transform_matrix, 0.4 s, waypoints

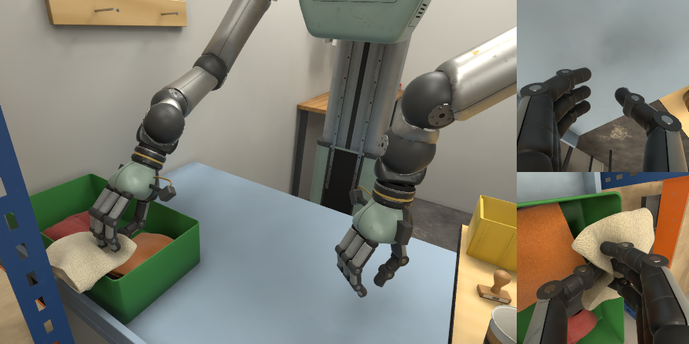R 672 -189 130, 60 0 -80, 80 -1 60, 6, tips 0 -9 143, 23 6 145, 0 15 148, -23 6 145. L 468 223 114, 14 0 -99, -70 71 -10, 28, tips 0 24 145, 23 -22 147, 0 -22 146, -23 -22 147. Base. Camera 922 271 506, -76 -47 -44, -55 83 5
right matrix: 0.005 0.798 0.602 0.672 1.000 -0.007 0.001 -0.189 0.005 0.602 -0.798 0.130; gripper: 0.006; thumb: 0.000 -0.009 0.143; index: 0.023 0.006 0.145; middle: 0.000 0.015 0.148; ring: -0.023 0.006 0.145
left matrix: -0.702 -0.698 0.139 0.468 -0.705 0.709 0.001 0.223 -0.100 -0.097 -0.990 0.114; gripper: 0.028; thumb: 0.000 0.024 0.145; index: 0.023 -0.022 0.147; middle: 0.000 -0.022 0.146; ring: -0.023 -0.022 0.147
base: 0.000 0.000 0.000

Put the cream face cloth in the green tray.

right matrix: 0.004 0.860 0.510 0.638 1.000 -0.005 0.001 -0.185 0.004 0.510 -0.860 0.111; gripper: 0.000; thumb: 0.000 0.002 0.137; index: 0.023 0.003 0.144; middle: 0.000 0.002 0.143; ring: -0.023 0.003 0.143
left matrix: -0.702 -0.698 0.139 0.468 -0.705 0.709 0.001 0.223 -0.100 -0.098 -0.990 0.114; gripper: 0.029; index: 0.023 -0.022 0.146; middle: 0.000 -0.023 0.146
